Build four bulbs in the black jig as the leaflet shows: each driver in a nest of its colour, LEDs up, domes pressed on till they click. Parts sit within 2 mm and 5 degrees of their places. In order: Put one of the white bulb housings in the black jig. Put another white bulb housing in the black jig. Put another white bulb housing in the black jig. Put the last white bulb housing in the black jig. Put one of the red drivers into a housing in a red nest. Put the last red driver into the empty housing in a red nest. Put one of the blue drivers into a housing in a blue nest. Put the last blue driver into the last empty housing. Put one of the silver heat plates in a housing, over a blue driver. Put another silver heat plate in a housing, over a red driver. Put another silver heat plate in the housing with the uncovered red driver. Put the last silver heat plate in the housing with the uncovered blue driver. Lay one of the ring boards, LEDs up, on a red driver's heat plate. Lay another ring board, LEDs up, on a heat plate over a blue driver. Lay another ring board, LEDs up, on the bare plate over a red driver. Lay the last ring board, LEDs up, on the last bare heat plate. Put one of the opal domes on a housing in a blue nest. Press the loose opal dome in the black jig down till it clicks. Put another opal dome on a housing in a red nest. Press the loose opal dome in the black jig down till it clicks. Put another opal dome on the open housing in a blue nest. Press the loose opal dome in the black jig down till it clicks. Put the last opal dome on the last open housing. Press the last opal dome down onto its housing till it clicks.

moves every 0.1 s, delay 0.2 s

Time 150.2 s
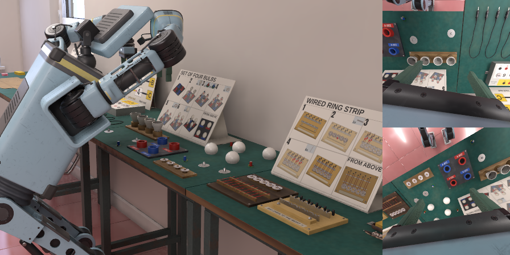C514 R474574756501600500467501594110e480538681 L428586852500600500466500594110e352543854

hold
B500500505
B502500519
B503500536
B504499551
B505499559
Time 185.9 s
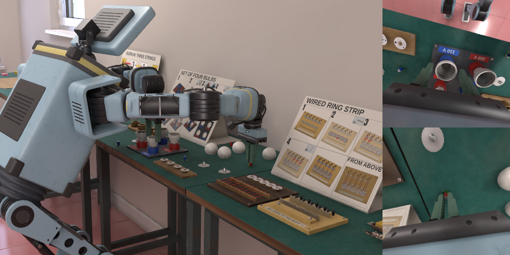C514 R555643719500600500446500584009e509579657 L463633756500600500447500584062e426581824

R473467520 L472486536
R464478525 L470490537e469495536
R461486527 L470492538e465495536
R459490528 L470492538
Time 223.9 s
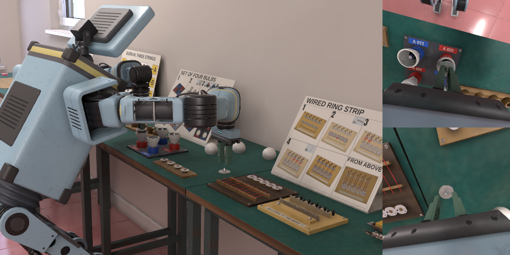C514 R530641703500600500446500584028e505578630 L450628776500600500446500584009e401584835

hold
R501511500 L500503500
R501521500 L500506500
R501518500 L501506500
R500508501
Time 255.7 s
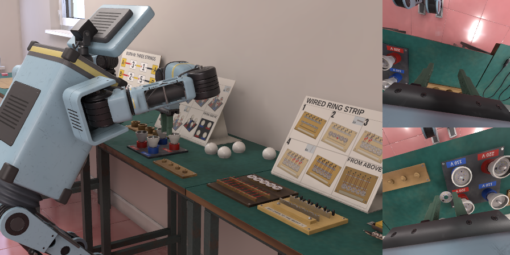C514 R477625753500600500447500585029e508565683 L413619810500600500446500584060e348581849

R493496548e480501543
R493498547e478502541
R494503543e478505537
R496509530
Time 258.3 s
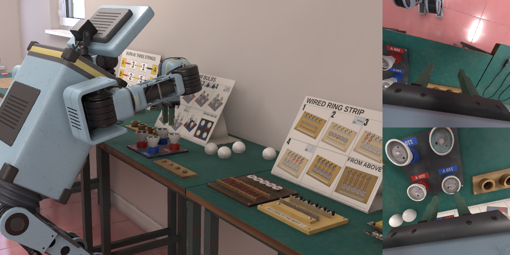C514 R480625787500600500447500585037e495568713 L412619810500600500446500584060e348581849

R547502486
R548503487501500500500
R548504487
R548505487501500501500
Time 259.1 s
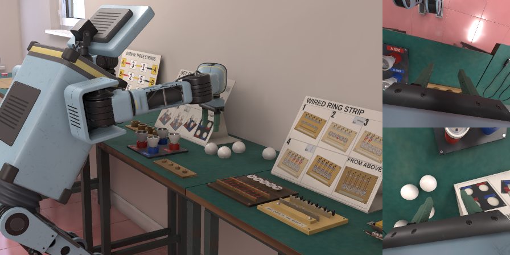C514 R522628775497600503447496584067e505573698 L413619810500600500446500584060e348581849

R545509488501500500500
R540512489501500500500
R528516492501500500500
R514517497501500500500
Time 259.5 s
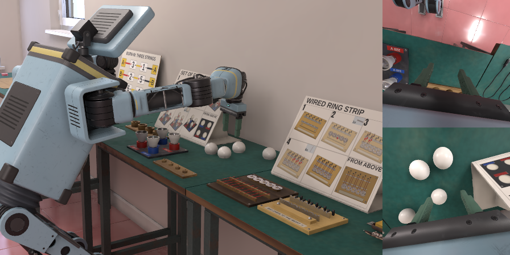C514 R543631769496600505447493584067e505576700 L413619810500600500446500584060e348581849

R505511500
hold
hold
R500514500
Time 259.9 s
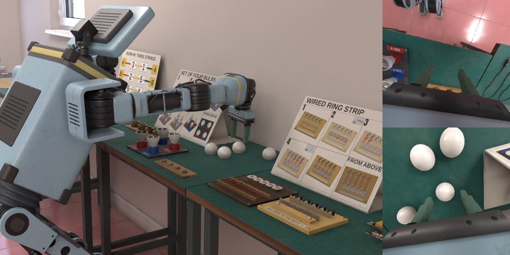C514 R548637767496600506446492584067e503581703 L413619810500600500446500584060e348581849

R501527500
R500524500
R500512500
R500504500
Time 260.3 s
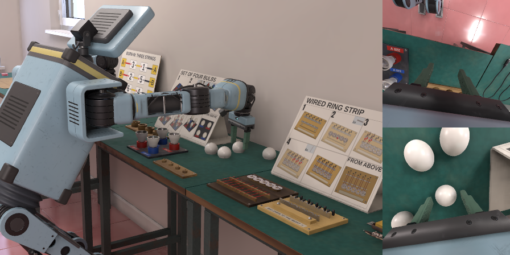C514 R549644767496600506446493584067e503584703 L413619810500600500446500584060e348581849

R500501500
hold
R500500500500500500480
hold
hold
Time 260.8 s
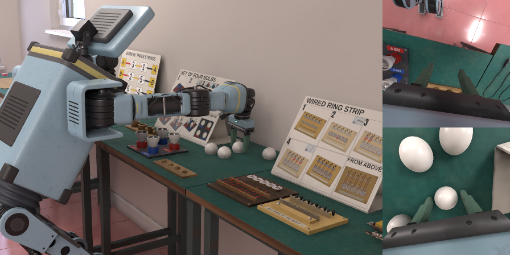C514 R548646767496600506446492584067e503586703 L413619810500600500446500584060e348581849

hold
hold
hold
R499488500
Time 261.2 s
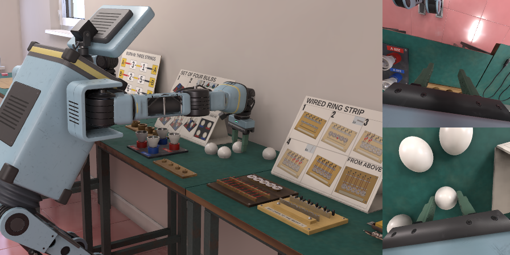C514 R548646767496600506446492584050e503586703 L413619810500600500446500584060e348581849

R495475501
R482469505e505480488
R467471509e506477485
R457477511
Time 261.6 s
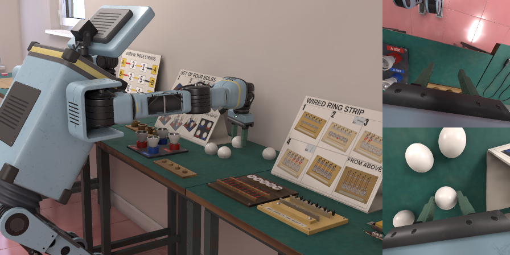C514 R547639768496600506447492584050e504583702 L413619810500600500446500584060e348581849

R453484513
R451488514
R451490514
R450491514e497489504
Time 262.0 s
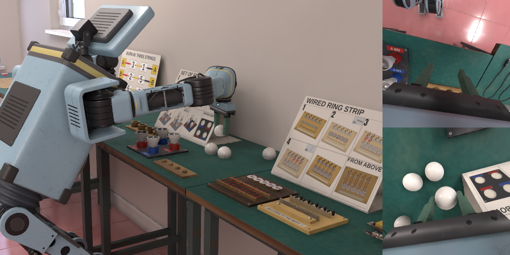C514 R528629773497600506447493584050e506575696 L413619810500600500446500584060e348581849

R451491514500500501500
R450492514
R451493514
R451494514e490491516
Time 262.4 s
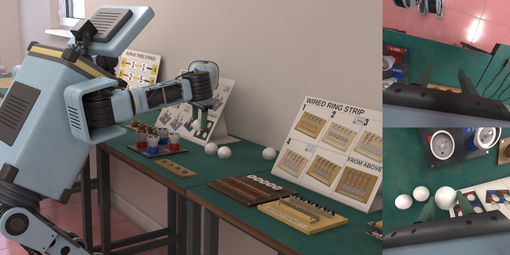C514 R506625779496600506447493584050e504571698 L412619810500600500446500584060e348581849

R451495514
R452496513
R455498513
R467504509
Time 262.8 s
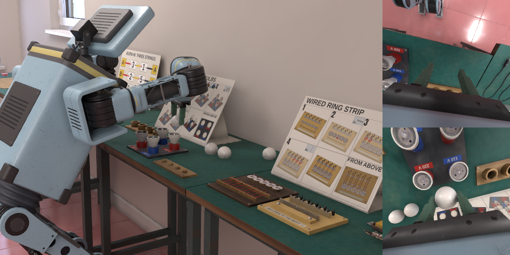C514 R484623786496600507447492584050e500568705 L412619810500600500446500584060e348581849

R480509506
R492507503
R498502501
hold
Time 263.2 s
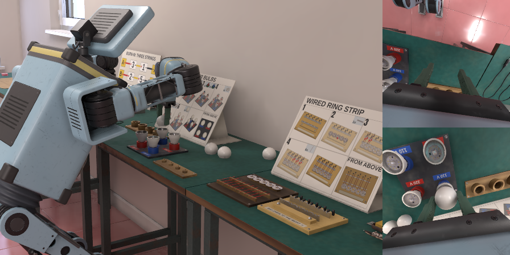C514 R471625790496600507447492584050e496568712 L412619810500600500446500584060e348581849

hold
R501504499
R501507498
R501507499
R500505500
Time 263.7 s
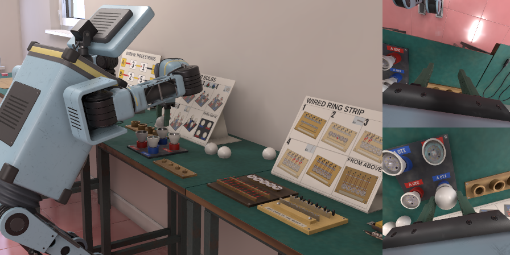C514 R471626789496600507447492584050e496569712 L412619810500600500446500584060e348581849

hold
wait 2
R501500499
hold
hold
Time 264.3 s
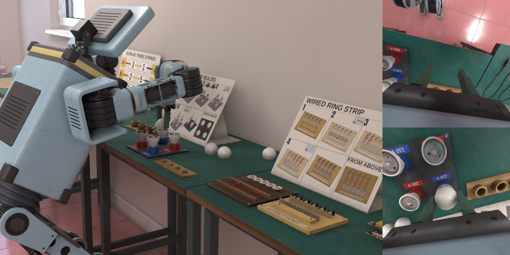C514 R471628789496600507447492584050e496570712 L413619810500600500446500584060e348581849

hold
R500501500
R499503500
R499504500
R500504500500500500514
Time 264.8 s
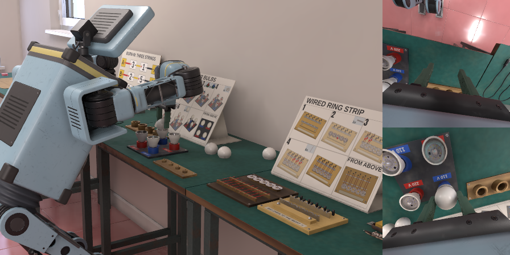C514 R472628789496600507447492584050e497570712 L413619810500600500446500584060e348581849

hold
hold
hold
R500497500e499495500
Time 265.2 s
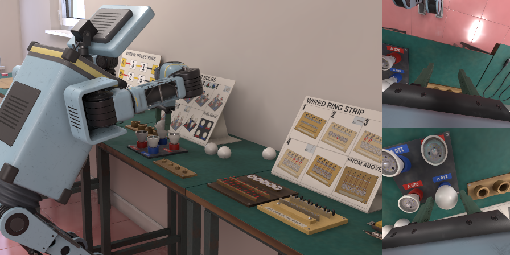C514 R471630789496600507447492584064e497571712 L413619810500600500446500584060e348581849

R500484501498500499500e495488503
R499472501496500498460e491483507 Le502502500
R498480500495500497460
R500494499496500497463
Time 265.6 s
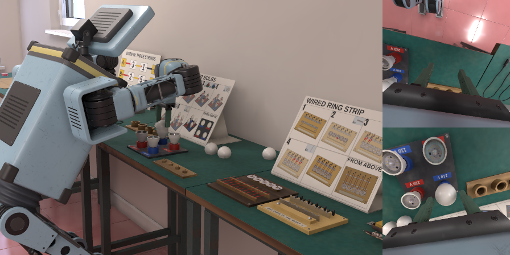C514 R471625789497600505447494584063e496568712 L413619810500600500446500584060e348581849

R501504499
R500510500499500500500
R500512500
R500515500
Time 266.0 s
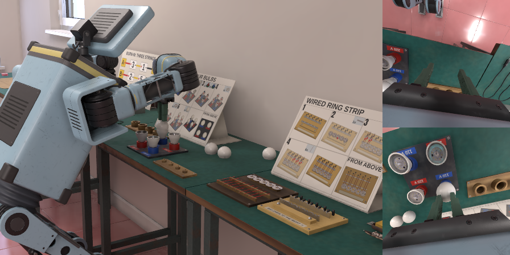C514 R471622789500600500447500585020e493565715 L413619810500600500446500584060e348581849

R500516500
hold
hold
R500501500
R503489498
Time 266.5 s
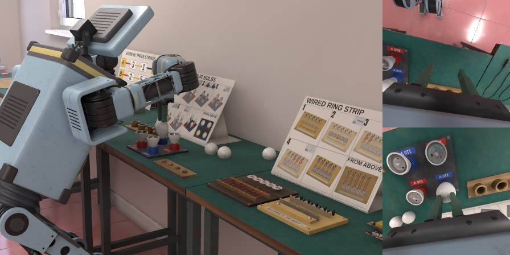C514 R471623789500600500447500585020e493566715 L412619810500600500446500584060e348581849

R516480492500503500500e505488489
R529480484500505500540e511487480
R538495478500506500540
R544509476500507500540
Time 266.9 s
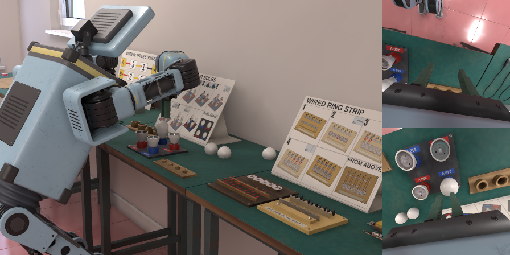C514 R476617787500600500449500586021e494563713 L412619810500600500446500584060e348582849

R546517475500507500500
R546518476500506500500e516508471
R545519475500506500500
R544519476500506500500
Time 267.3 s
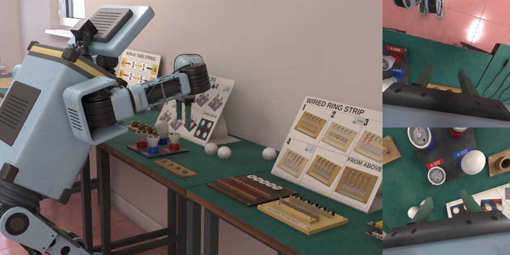C514 R495621776500600500458500591068e502565701 L413619810500600500446500584060e348581849

R543521477500507500500
R539522479500507499500
R528521484500506499500
R515519491500506500500
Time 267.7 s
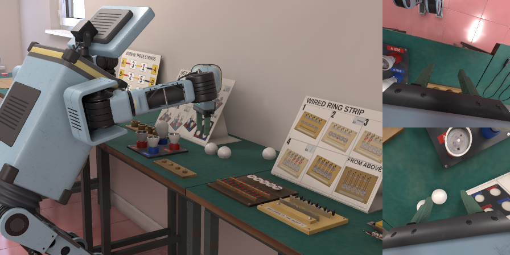C514 R514630765499600500467500595068e508570689 L413619810500600500446500584060e348582849

R506511497
hold
hold
R500499500
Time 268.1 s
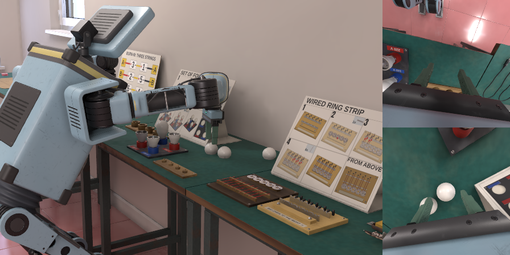C514 R521637762500600500474500596068e510575685 L413619810500600500446500584060e348582849

R500502500
R501515500e500504501
R501526499e501510502
R500522500e500508500
R499513499e500505500
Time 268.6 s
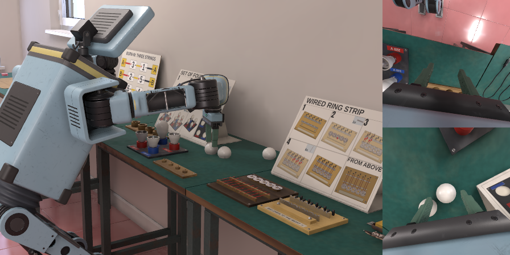C514 R521641762500600500473500596068e510576686 L413619810500600500446500584060e348581849

R500503501
hold
hold
R500499500500501500480
